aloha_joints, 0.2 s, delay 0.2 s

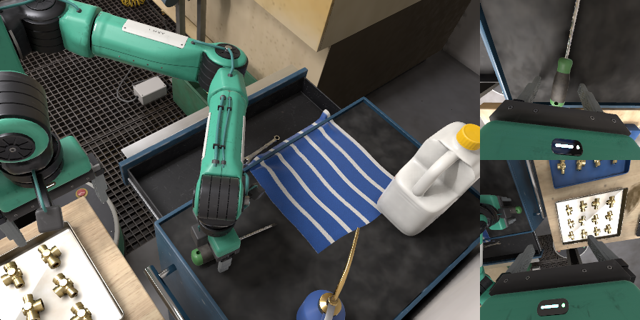R joints 114 4 -82 70 -70 106 -109, 573 76 397, 0 0 -100, 0 -100 0, 110. L joints 79 45 -73 88 82 -100 -59, 652 297 131, -1 0 -100, 98 -18 -1, 78. Torso joints 628. Camera 924 60 952, -41 41 -81, 61 78 9
[1.381, 0.789, -1.268, 1.541, 1.430, -1.740, -1.029, 0.71, 1.984, 0.063, -1.435, 1.228, -1.226, 1.849, -1.899, 1.00, 0.628]

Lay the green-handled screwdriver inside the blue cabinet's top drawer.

[1.373, 0.790, -1.270, 1.541, 1.424, -1.733, -1.031, 0.71, 1.984, 0.063, -1.435, 1.228, -1.226, 1.849, -1.899, 1.00, 0.628]
